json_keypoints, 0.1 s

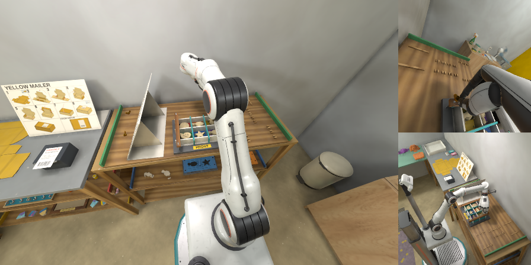R 636 -66 125, -5 -9 -99, -51 -85 10, 0, tips 22 58 176, 24 76 178, 9 64 89, -14 61 79, -31 59 72. Base. Camera 18 144 652, 64 -11 -77, -16 -99 0
{"arm": {"points": [642.8, -55.2, 244.7, 641.4, -57.0, 124.3, 631.1, -74.1, 126.3], "thumb": [22.0, 57.8, 175.7], "index": [23.8, 76.2, 178.5], "middle": [9.0, 63.6, 88.9], "ring": [-14.1, 61.2, 79.4], "little": [-31.1, 59.1, 72.1]}, "base": [0.0, 0.0, 0.000]}

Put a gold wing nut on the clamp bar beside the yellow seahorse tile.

{"arm": {"points": [645.7, -56.4, 243.8, 644.2, -58.3, 123.4, 633.9, -75.4, 125.5], "thumb": [26.0, 75.9, 169.0], "index": [26.0, 59.3, 172.0], "middle": [8.9, 63.6, 88.8], "ring": [-14.5, 60.8, 79.5], "little": [-30.4, 58.8, 72.7]}, "base": [0.0, -0.1, 0.000]}
